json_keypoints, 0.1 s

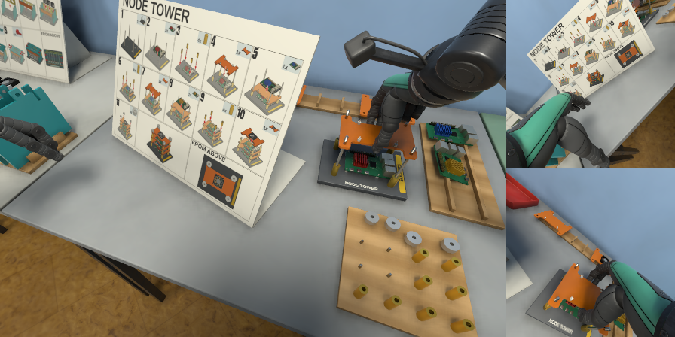R 541 -177 99, 2 3 -100, 98 -20 1, 53, tips 15 13 124, 24 81 125, 6 81 125, -10 43 56, -22 42 51. L 383 371 123, 0 0 -100, -88 48 0, 96, tips 15 12 123, 21 -106 124, 4 -106 125, -13 -107 122, -28 -104 102. Base. Head 5 34. Camera 197 8 381, 66 7 -75, 8 -100 -2
{"right": {"points": [539.0, -180.6, 218.6, 505.2, -170.0, 98.3, 576.7, -184.5, 99.0], "thumb": [15.1, 12.8, 124.1], "index": [23.6, 80.7, 125.3], "middle": [6.2, 81.0, 125.3], "ring": [-10.5, 43.0, 56.2], "little": [-22.0, 41.7, 50.7]}, "left": {"points": [383.6, 371.2, 242.9, 332.1, 399.1, 123.2, 434.1, 343.9, 122.6], "thumb": [15.1, 12.0, 123.1], "index": [21.1, -105.7, 124.2], "middle": [4.0, -106.2, 125.3], "ring": [-12.5, -106.9, 121.5], "little": [-28.1, -104.4, 102.2]}, "base": [0.0, 0.0, 0.000], "head": [0.085, 0.595]}

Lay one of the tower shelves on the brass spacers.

{"right": {"points": [539.3, -181.6, 198.5, 512.8, -172.5, 78.3, 569.6, -183.9, 78.9], "thumb": [15.9, 22.5, 123.3], "index": [22.8, 76.3, 125.2], "middle": [6.2, 77.4, 124.8], "ring": [-10.7, 43.2, 56.1], "little": [-21.6, 41.7, 50.7]}, "left": {"points": [383.8, 371.0, 242.8, 332.3, 399.0, 123.1, 434.4, 343.8, 122.5]}, "base": [0.2, 0.0, 0.000]}
